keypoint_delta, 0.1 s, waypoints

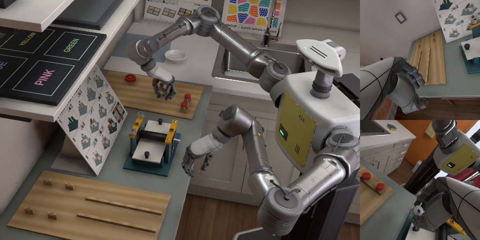R -7 1060 1578, -1 100 0, 99 1 -16, 19, tips 15 32 134, 26 68 135, 7 66 135, -11 46 60. L 119 1052 1135, 0 100 1, 96 0 29, 30, tips 15 -28 134, 25 -74 135, 7 -73 135, -11 -74 131. Base. Camera 1235, 4 60 80, 100 -6 0

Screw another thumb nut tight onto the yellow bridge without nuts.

R509498477516500494487499508t499515496i499493498m500494498r500499501 L500500499504500502496500499t500500500i499499500m500501500r500500500 B500500500
